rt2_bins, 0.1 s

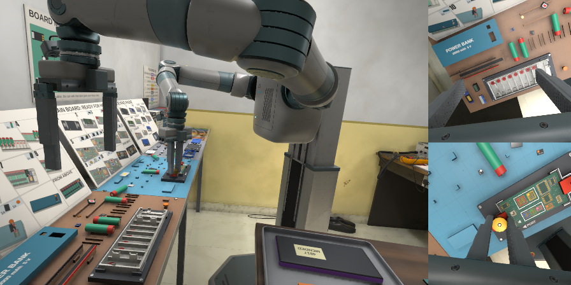R 477 17 43, 1 0 -100, -80 -60 -1, 24. L 675 403 214, -1 0 -100, -47 -88 0, 128. Base. Camera 533 894 352, -22 -95 -21, -97 21 7

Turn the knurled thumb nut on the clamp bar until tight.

0 128 128 128 128 128 129 176 128 128 128 128 128 128 0 128 128 128
